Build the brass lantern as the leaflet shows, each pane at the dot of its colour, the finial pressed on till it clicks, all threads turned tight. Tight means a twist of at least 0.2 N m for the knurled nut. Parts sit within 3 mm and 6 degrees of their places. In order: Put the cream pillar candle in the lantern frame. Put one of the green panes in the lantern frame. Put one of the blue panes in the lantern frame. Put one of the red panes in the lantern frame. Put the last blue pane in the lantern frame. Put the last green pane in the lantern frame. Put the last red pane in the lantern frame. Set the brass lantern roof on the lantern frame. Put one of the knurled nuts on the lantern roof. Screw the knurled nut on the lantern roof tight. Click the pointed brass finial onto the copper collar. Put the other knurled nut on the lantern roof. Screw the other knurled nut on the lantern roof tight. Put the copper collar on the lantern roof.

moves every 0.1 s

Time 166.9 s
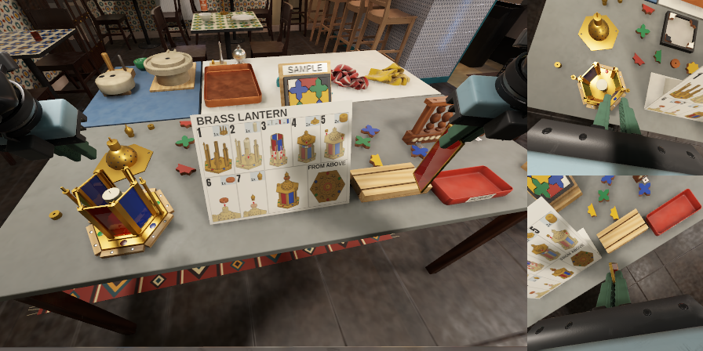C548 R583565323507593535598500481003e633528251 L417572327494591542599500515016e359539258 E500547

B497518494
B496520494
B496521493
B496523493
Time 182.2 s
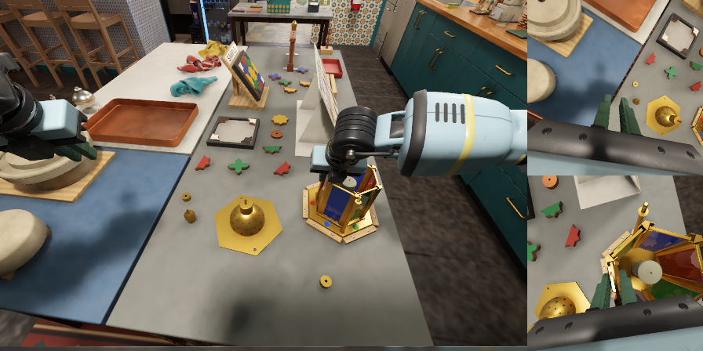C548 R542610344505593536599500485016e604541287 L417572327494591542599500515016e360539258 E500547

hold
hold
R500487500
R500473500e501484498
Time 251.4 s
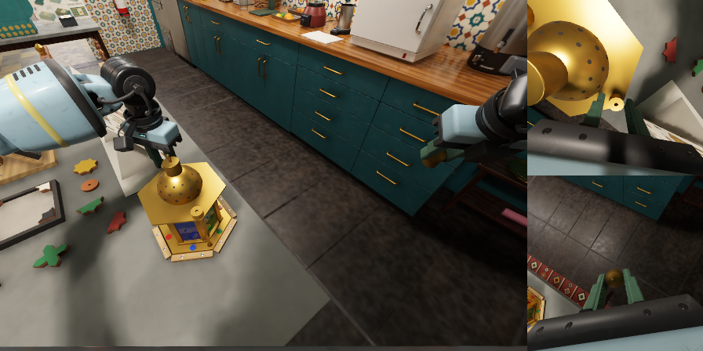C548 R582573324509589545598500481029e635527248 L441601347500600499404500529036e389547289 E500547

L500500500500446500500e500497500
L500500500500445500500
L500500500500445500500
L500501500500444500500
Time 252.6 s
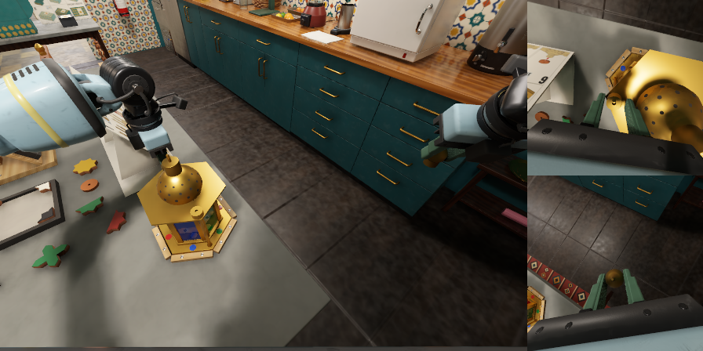C548 R582572324509589546598500481029e635527248 L441601346500600499562500422036e389547289 E500547

L500500500500445500500
L501500500500445500500e500498500
L500500500500445500500
L500500500500445500500
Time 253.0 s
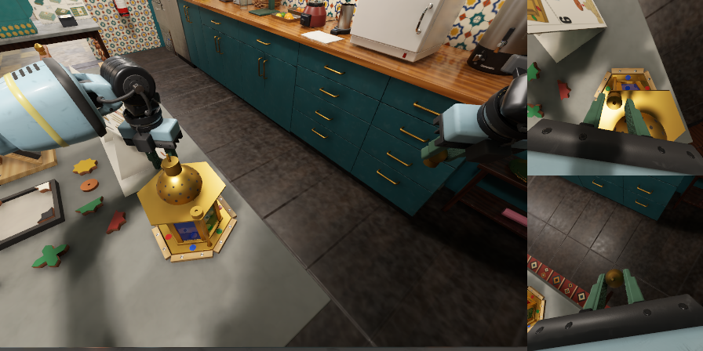C548 R582572324509589545598500481029e635527248 L441600346500600499600500495036e389547289 E500547

L500500500500445500500
L500500500500445500500
L500500500500445500500
L500500500500445500500
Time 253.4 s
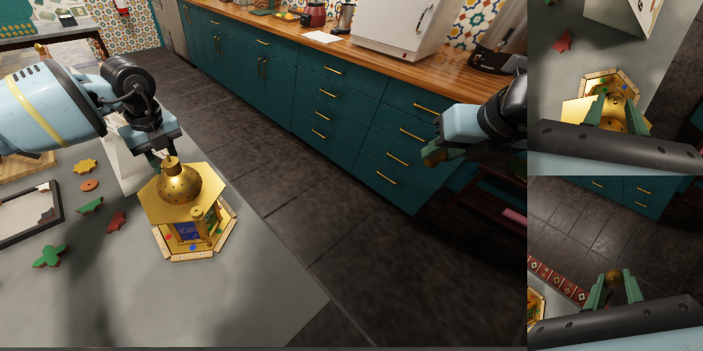C548 R582572324509589545598500481029e635527248 L441601346500600499570501571036e389548289 E500547

L500500500501444500500e499498499
L500500500501445500500
L500500500500445499500
L500501499500449499465
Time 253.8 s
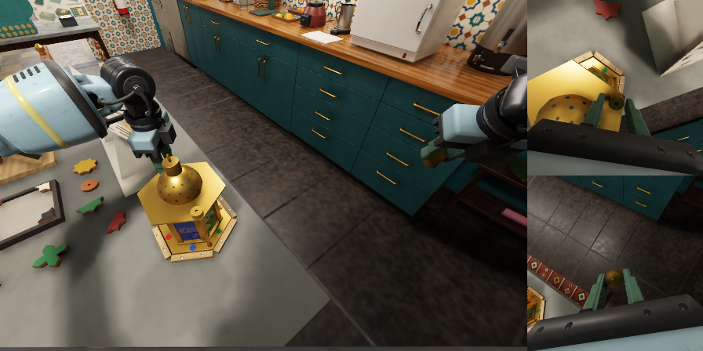C548 R582572324509589545598500481029e635527248 L441601346500600500494500600033e389548289 E500547

L500500500500469500500
L500499499499489500500
hold
hold
hold
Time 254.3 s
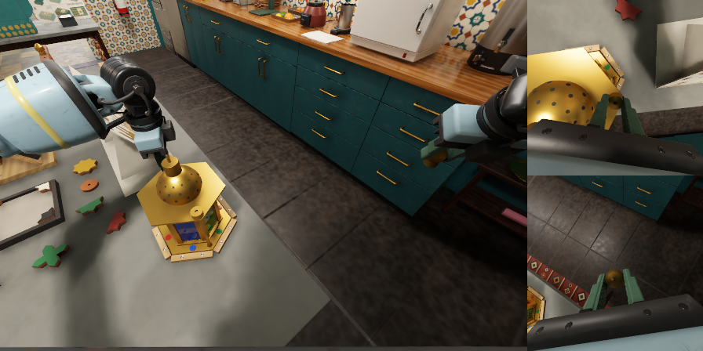C548 R582572324509589545598500481029e635527248 L441601347500600500475500597023e389548289 E500547

L500499499500524500500
L500499499500547500500
L500499499500555500500
L500499499500555500500e500496500
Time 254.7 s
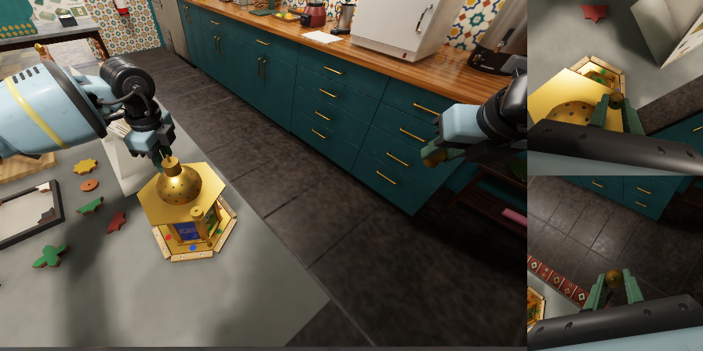C548 R582572324509589545598500481029e635527248 L441601346500600500531500595023e389549289 E500547

L500499500500555501500
L500500500500555501500
L501500501500555501500
L501500501500555501500
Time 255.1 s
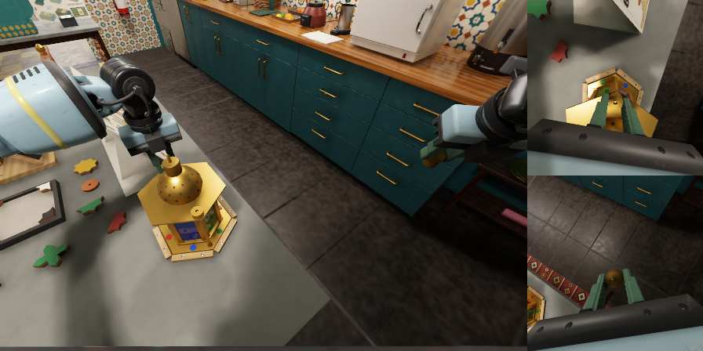C548 R582573324509589546598500481029e635527248 L441601346500600499587500550023e389548289 E500547

L501500501500556501500
L501500501500555500500
L502500501500555500500e500496500
L502500501501556500500
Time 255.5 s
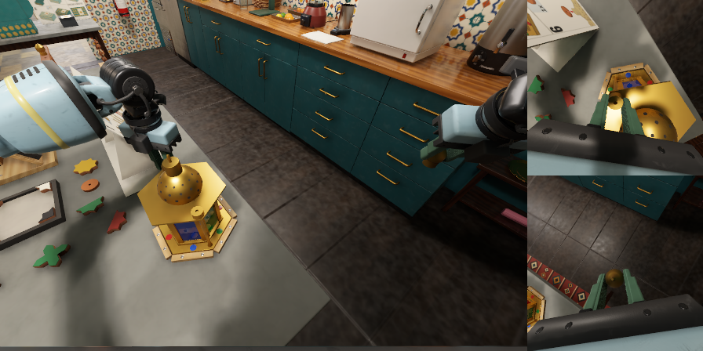C548 R582573324509589545598500481029e635527248 L440601346500600499591500458023e389548289 E500547

L503500501500556500500
L503500501500556500500
L503500500500555500500
L503500500500555500500
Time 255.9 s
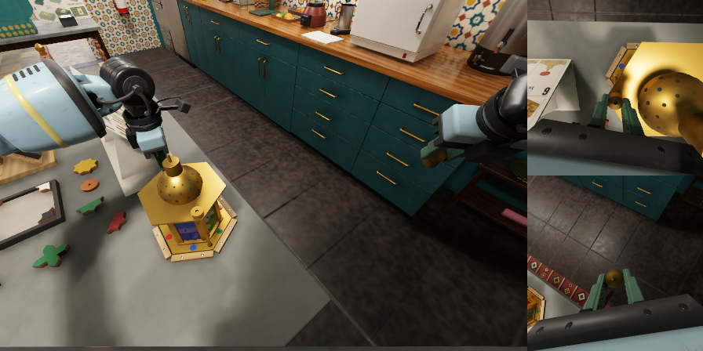C548 R582572324509589545598500481029e635527248 L440601347500600499529499404023e389547289 E500547

L503500499500555500500
L503500499500556500500
L504500499500556500500e500497500
L503500498500556500500e500496500
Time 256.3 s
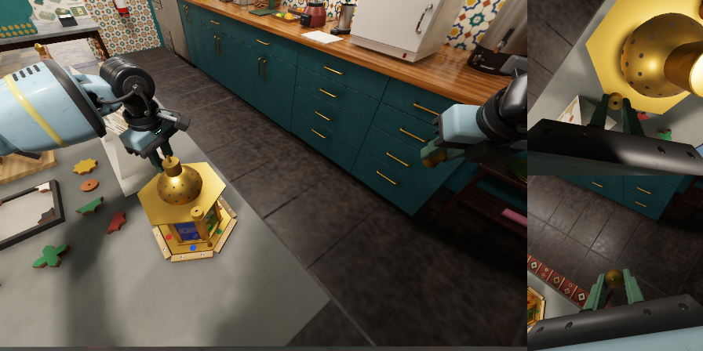C548 R582572324509589545598500481029e635527248 L440601347500600499447499415023e389547289 E500547

L503500498500555500500
L503500497500555500500
L503500497500556500500
L503500497499556500500
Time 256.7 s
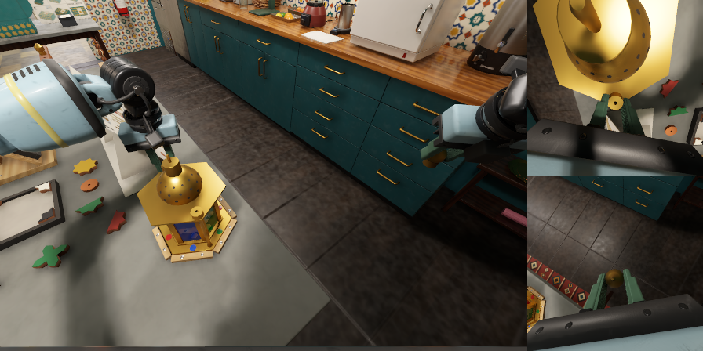C548 R582573324509589545598500481029e635527248 L441601347500600500402500483023e389547289 E500547

L502500497499556500500
L502500497499552501500
L501500497500532501500
hold
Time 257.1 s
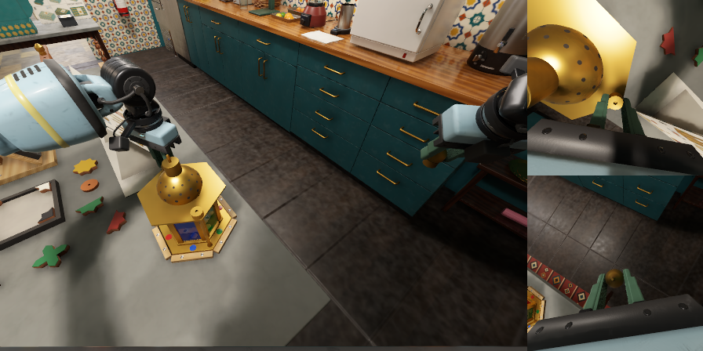C548 R582573324509589545598500481029e635527248 L441601347500600500413500550023e389547289 E500547

L501500497499502500500
hold
hold
L500500497499499500512
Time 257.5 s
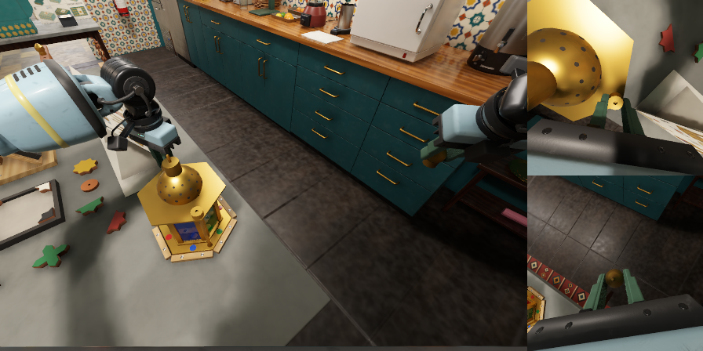C548 R582573324509589545598500481029e635527248 L441601347500600500414500552023e389547289 E500547

hold
hold
L500500499
L500500500500496500500
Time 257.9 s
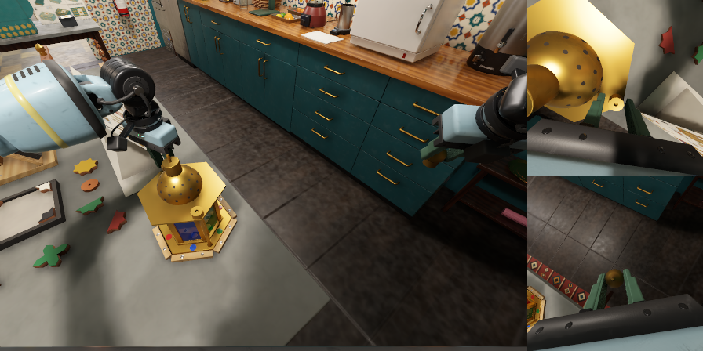C548 R582573324509589546598500481029e635527248 L441601347500600499414500551035e389547289 E500547

L500500500500477500500
L500500500500455500500e500497500
L500500500500446500500
L501500500500444500500
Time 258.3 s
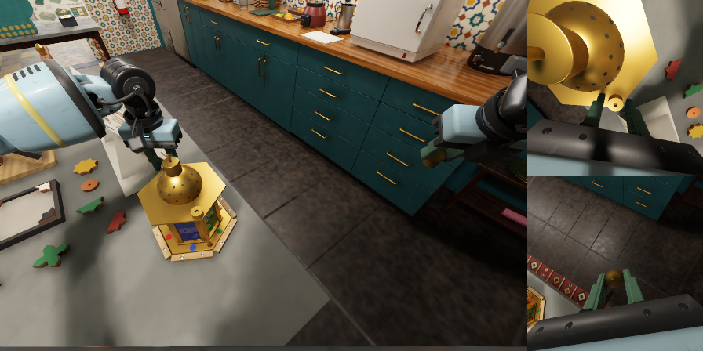C548 R582573324509589546598500481029e635527248 L441601347500600500400500497035e389547289 E500547

L500500500500445500500
L500500500500444500500
L500500500500444499500
L500500500500444499500e499498500
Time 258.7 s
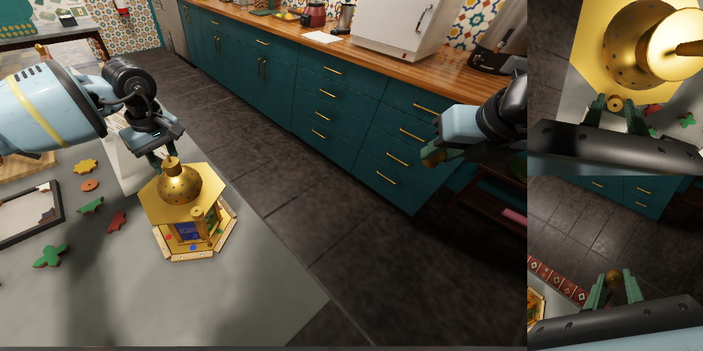C548 R582573324509589545598500481029e635527248 L441601346500600499429499430035e389548289 E500547

L499500500500444500500
L500500500500444500500
L500499500500445500500
L500500500500444500500
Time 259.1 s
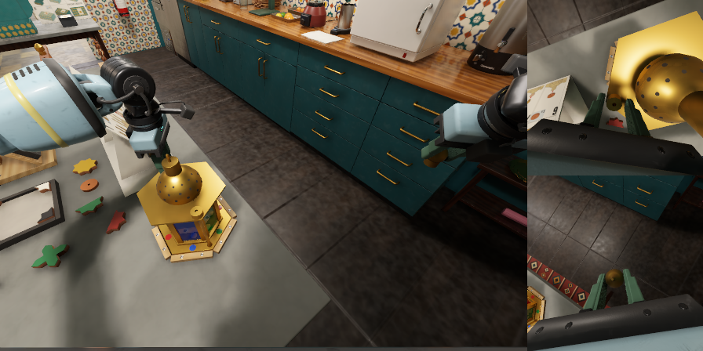C548 R582572324509589546598500481029e635527248 L441601346500600499517499402035e389547289 E500547

L500500500500444500500
L500500500500444500500
L500500500501444500500
L500500500501444500500e499498499
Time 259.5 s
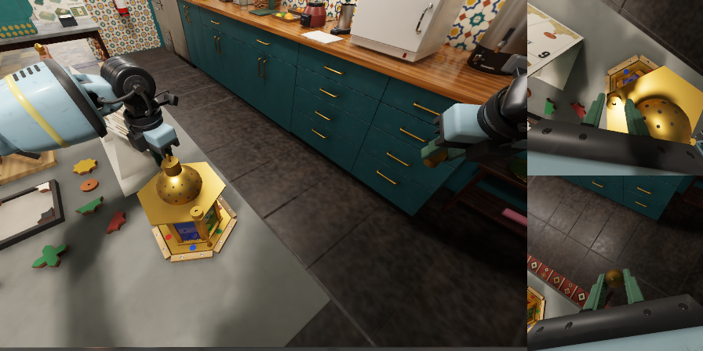C548 R582572324509589545598500481029e635527248 L441601346499600499579500439035e389548289 E500547

L500500500500444499500
L500500500500444499500
L500501499500444500500
L500500500500444500500
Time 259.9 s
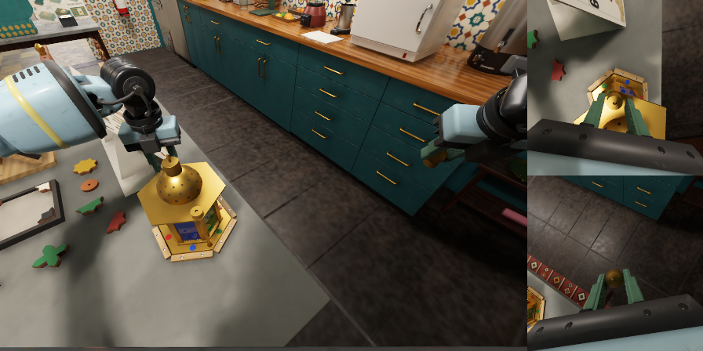C548 R582572324509589545598500481029e635527248 L441601346500600500595500531035e389548289 E500547

L500500500500444500500
L500500500500448500465e500498500
L500500500500468500500
L500499500500489500500
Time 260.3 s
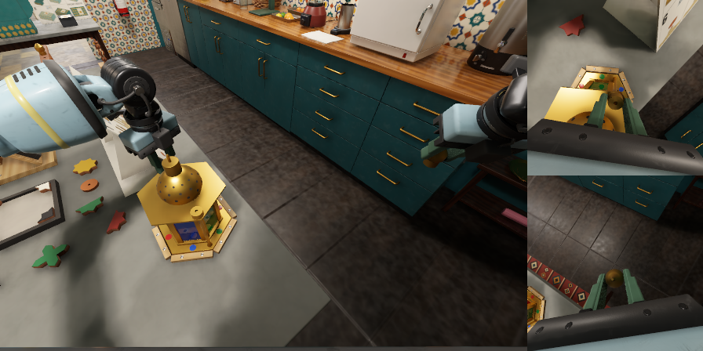C548 R582572324509589545598500481029e635527248 L441601346500600500553500585024e389548289 E500547

L500500500
hold
hold
L500500500500523500500
L500500500500546500500
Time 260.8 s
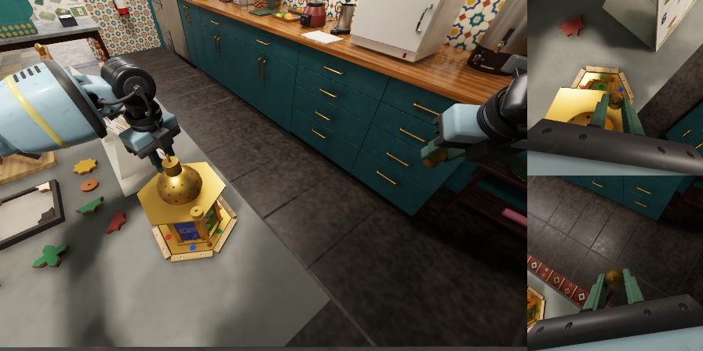C548 R582572324509589546598500481029e635527248 L441601346500600500563500578023e389548289 E500547

L500500500500553500500
L500500500500554500500
L500500500500554500500
L501500501500554501500
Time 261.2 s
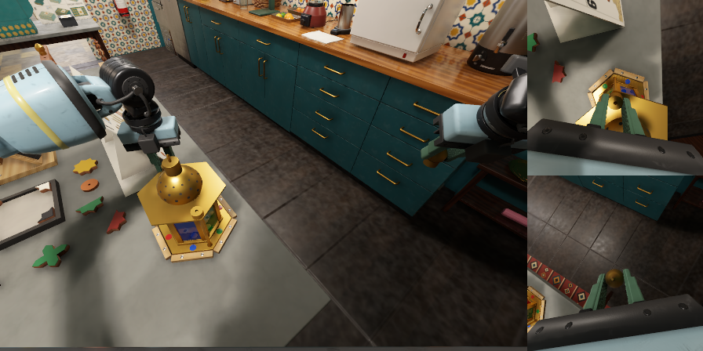C548 R582572324509589546598500481029e635527248 L441601346500600500600500507023e389548289 E500547

L501500501500553501500e502496501
L502500501500554500500
L502500501500554500500
L502500500500554500500
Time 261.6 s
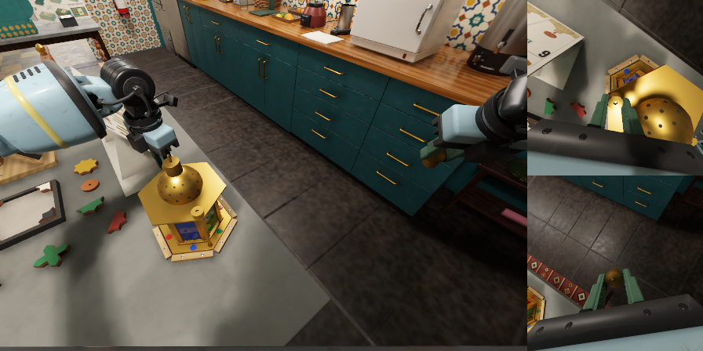C548 R582573324509589546598500481029e635527248 L441601347500600499573499432023e389548289 E500547

L503500500500554500500
L503500500500554500500
L503500500500554500500
L503500499500555500500e500497500
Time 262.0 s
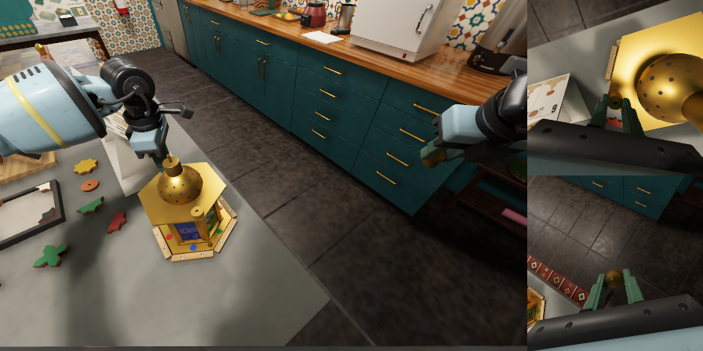C548 R582573324509589545598500481029e635527248 L440601347500600499500499400023e389548289 E500547

L503500499501555500500
L503500498500554500500
L503500498500554500500
L503500498500555500500
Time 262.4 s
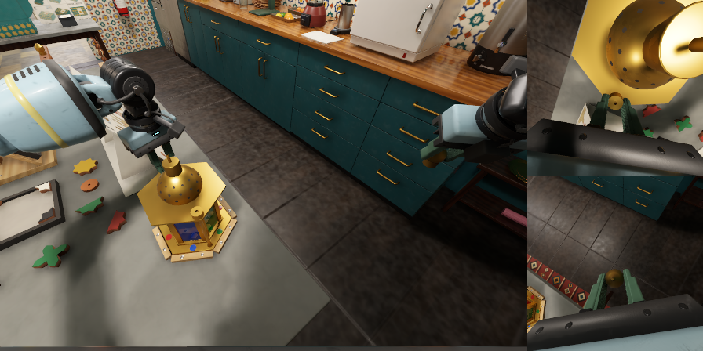C548 R582573324509589545598500481029e635527248 L440601347500600500434500425023e389547289 E500547

L503500497500555500500
L502500498500552500500
L501500499499533500500
hold
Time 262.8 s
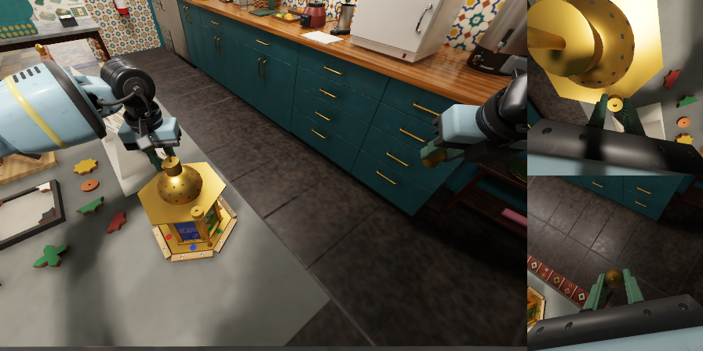C548 R582573324509589546598500481029e635527248 L441601347500600499400500494025e389548289 E500547

L501500500500502500500
hold
L501500500500502500500
L501500500500513500500
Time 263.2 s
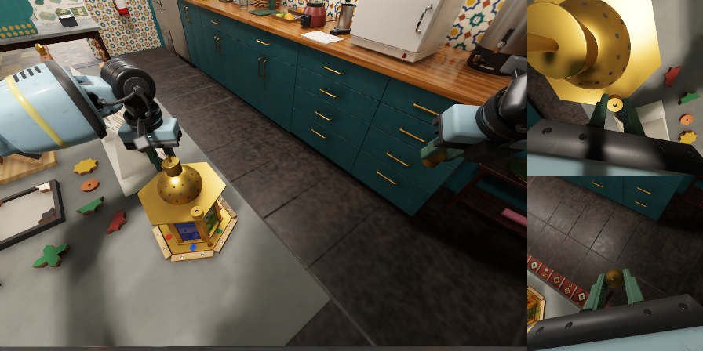C548 R582573324509589545598500481029e635527248 L441601346500600499400500497025e389548289 E500547

L501500500500523500500e500496500
L501500500500517500500
L502500500500506500500
hold
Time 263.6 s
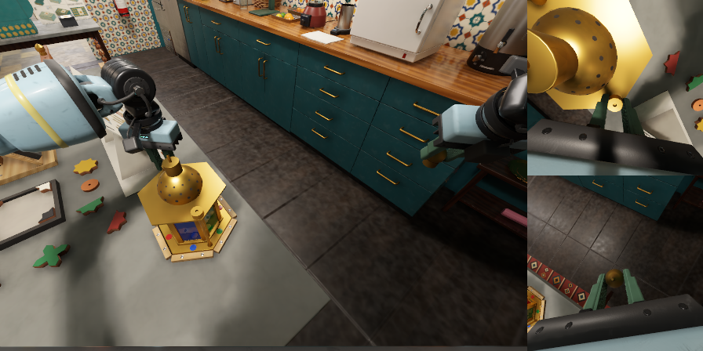C548 R582573324509589546598500481029e635527248 L441601346499600499402500519024e389547289 E500547

hold
L502500501500502500517
hold
hold
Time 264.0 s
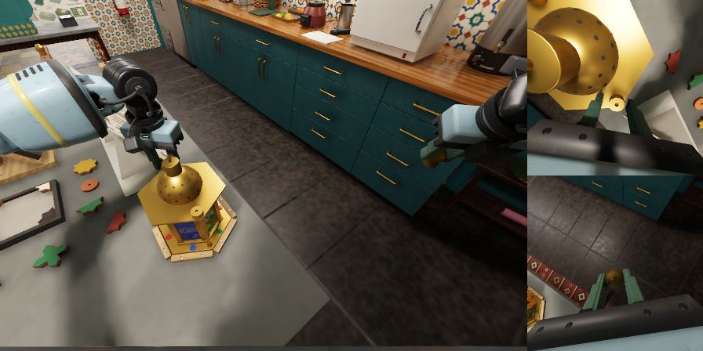C548 R582573324509589545598500481029e635527248 L441601347499600499402500520041e389547290 E500547

L499500500
hold
hold
hold
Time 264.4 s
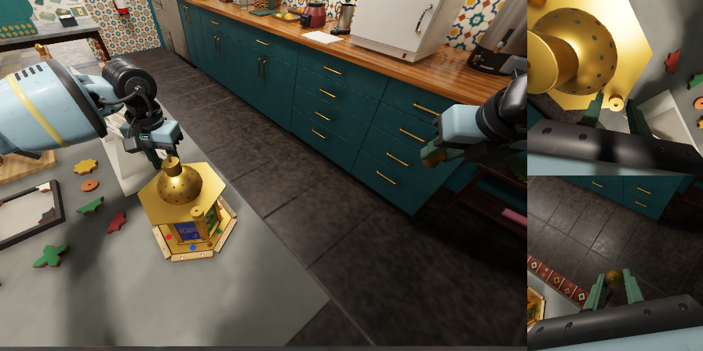C548 R582573324509589545598500481029e635527248 L441601347499600499402500521041e389547290 E500547

L500485499500497500500
L499470498500492499500
L494469495499482499500
L487479491497473499503
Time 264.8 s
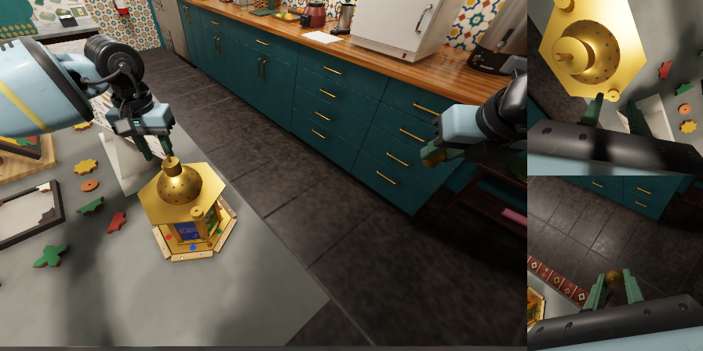C548 R582573324509589546598500481029e635527248 L439591345500600498400500500041e388543289 E500547

L479494487496469498500
L473508483497468497500
L470514481497467496500
L471513481497468496505
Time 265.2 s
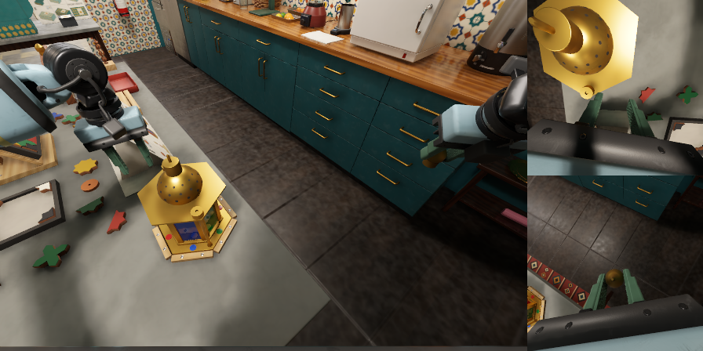C548 R582573324509589545598500481029e635527248 L429593339506600495409503458044e378544281 E500547

L471513481497468497500
L472514482498468497500e476503472
L471514484498468497500
L472513486498468497505
